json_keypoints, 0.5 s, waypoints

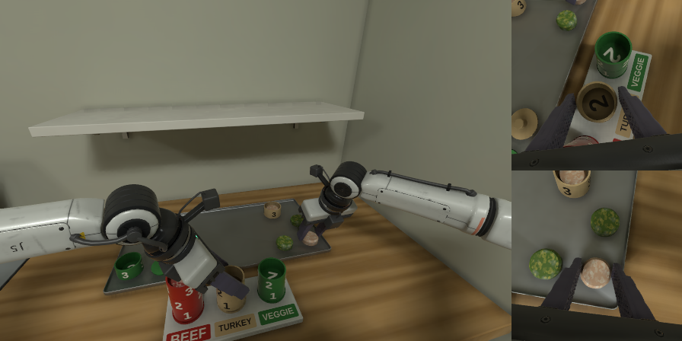R 617 -303 31, 44 1 -90, 3 -100 0, 48. L 482 -51 79, 22 -48 -85, -91 -41 0, 68. Base. Camera 160 -23 466, 88 -22 -41, -24 -97 0
{"right": {"points": [564.2, -304.9, 138.8, 616.0, -269.0, 31.1, 618.3, -337.2, 31.2]}, "left": {"points": [455.8, 7.1, 180.8, 441.6, -68.8, 79.0, 521.8, -33.3, 79.0]}, "base": [0.0, 0.0, 0.000]}

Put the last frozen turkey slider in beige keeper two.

{"right": {"points": [557.0, -288.1, 166.3, 608.0, -253.4, 58.6, 611.8, -316.6, 58.7]}, "left": {"points": [457.5, 7.9, 219.3, 444.1, -68.2, 117.5, 523.8, -31.7, 117.5]}}
